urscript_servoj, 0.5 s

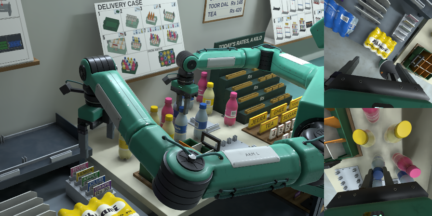R joints 87 41 -86 93 88 -91 -19, 632 -219 144, -1 1 -100, 94 -34 -1, 29. L joints 104 60 -87 90 -83 105 -149, 600 421 308, 0 0 -100, 0 -100 0, 110. Torso joints 590. Base. Camera 30 1241 901, 39 -81 -43, -89 -46 7
servoj([1.5114, 0.7201, -1.5083, 1.6222, 1.5360, -1.5931, -0.3229]) # right
rq_move(188) # right
servoj([1.8195, 1.0470, -1.5159, 1.5641, -1.4413, 1.8392, -2.6028]) # left
rq_move(0) # left
set_torso([0.590])
set_base([0.000, 0.000, 0.0000])

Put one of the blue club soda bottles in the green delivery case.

servoj([1.5825, 0.7059, -1.4968, 1.6508, 1.5938, -1.6499, -0.2764]) # right
rq_move(255) # right
servoj([1.8202, 1.0486, -1.5154, 1.5659, -1.4408, 1.8395, -2.6025]) # left
set_base([0.000, 0.000, -0.0003])
